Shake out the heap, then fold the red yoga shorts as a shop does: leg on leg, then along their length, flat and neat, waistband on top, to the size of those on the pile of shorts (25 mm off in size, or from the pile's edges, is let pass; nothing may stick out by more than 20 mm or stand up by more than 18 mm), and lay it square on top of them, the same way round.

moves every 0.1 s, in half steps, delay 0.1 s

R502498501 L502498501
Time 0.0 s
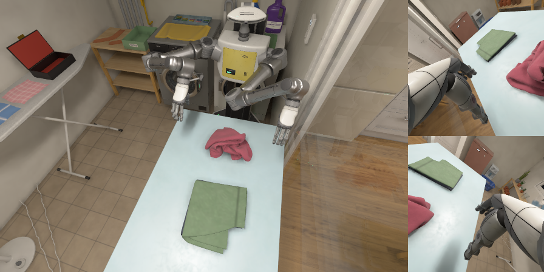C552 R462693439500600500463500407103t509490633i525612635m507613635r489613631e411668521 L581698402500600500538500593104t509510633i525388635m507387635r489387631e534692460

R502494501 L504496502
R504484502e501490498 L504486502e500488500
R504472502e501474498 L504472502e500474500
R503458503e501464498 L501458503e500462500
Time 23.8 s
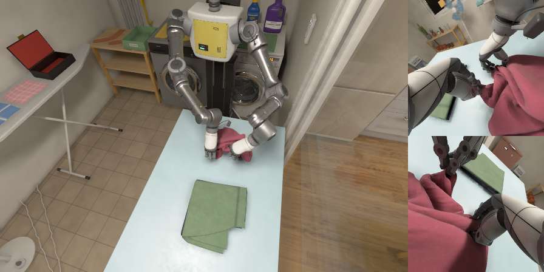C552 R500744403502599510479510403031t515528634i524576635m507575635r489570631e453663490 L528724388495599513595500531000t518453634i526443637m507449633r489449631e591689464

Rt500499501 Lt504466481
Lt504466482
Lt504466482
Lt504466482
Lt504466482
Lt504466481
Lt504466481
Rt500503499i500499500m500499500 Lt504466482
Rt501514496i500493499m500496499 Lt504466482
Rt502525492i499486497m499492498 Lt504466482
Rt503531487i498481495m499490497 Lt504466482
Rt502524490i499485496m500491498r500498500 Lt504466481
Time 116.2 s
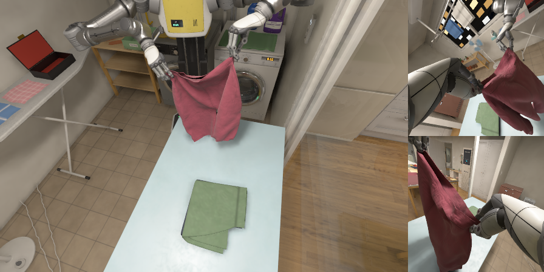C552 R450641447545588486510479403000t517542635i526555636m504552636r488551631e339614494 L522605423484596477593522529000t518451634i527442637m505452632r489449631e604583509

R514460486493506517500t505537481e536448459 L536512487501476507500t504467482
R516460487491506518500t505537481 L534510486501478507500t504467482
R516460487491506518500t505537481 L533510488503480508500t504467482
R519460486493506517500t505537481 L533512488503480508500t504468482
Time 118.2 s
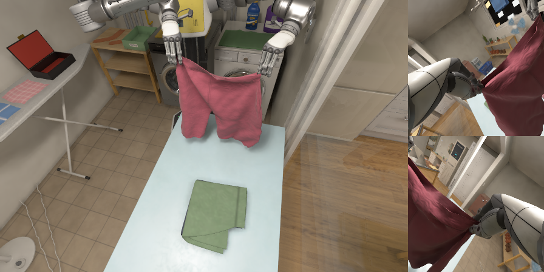C552 R464615434503594466507466406000t517542634i526555636m504552636r488551631e374583471 L547616412478594474561534571000t518451634i527442637m505452632r489449631e611583522

R497498503t505537481 L495496502t504468482
Rt505537481 Lt504468482
Rt505537481 Lt504468482
R497496503t505537481 Lt504468482
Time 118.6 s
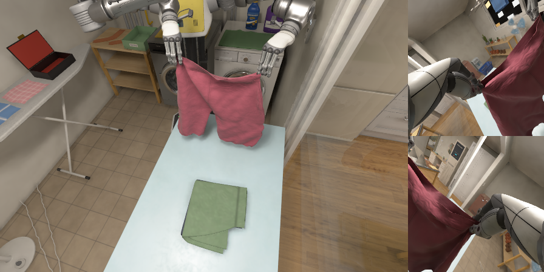C552 R465615434503594466507466406000t517542634i526555636m504552636r488551631e374583471 L547616411478594474561534571000t518451634i527442637m505452632r489449631e611583522

Rt505537481 Lt504468482
Rt505537481 Lt504468482
Rt505537481 Lt504468482
Rt505537481 L497496503t504468482
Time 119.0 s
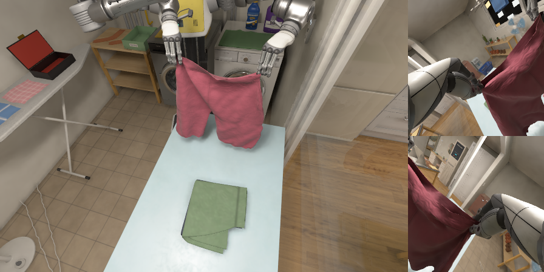C552 R464615434503594466507466406000t517542634i526555636m504552636r488551631e374583471 L547616411478594474561534571000t518451634i527442637m505452632r489449631e611583522

Rt505537481 Lt504468482
Rt505537481 Lt504468482
Rt505537481 Lt504468482
Rt505537481 Lt504468482
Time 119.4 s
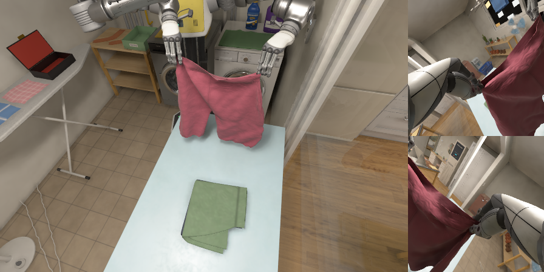C552 R464615434503594466507466406000t517542634i526555636m504552636r488551631e374583471 L547616411478594474561534571000t518451634i527442637m505452632r489449631e611583522

Rt505537481 Lt504468482
Rt505537481 Lt504468482
Rt505537481 Lt504468482
Rt505537481 Lt504468482
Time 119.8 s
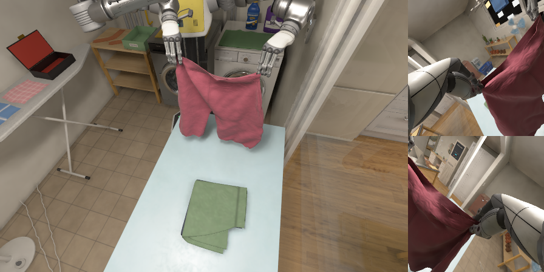C552 R464615434503594466507466406000t517542634i526555636m504552636r488551631e374583471 L547616411478594474561534571000t518451634i527442637m505452632r489449631e611583522

Rt505537481 Lt504468482
Rt505537481 Lt504468482
Rt505537481 Lt504468482
Rt505537481 Lt504468482
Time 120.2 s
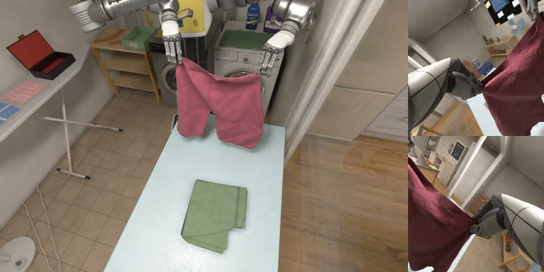C552 R464615434503594466507466406000t517542634i526555636m504552636r488551631e374583471 L547616411478594474561534571000t518451634i527442637m505452632r489449631e611583522

Rt505537481 Lt504468482
Rt505537481 Lt504468482
Rt505537481 Lt504468482
Rt505537481 Lt504468482
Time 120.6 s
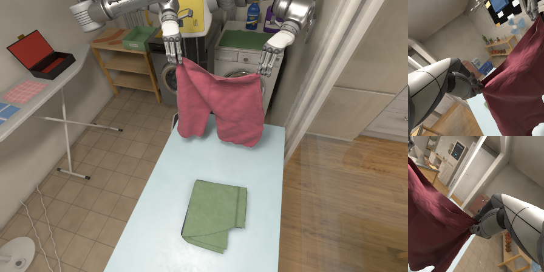C552 R464615434503594466507466406000t517542634i526555636m504552636r488551631e374583471 L547616411478594474561534571000t518451634i527442637m505452632r489449631e611583522

Rt505537481 Lt504468482
Rt505537481 Lt504468482
Rt505537481 Lt504468482
Rt505537481 Lt504468482
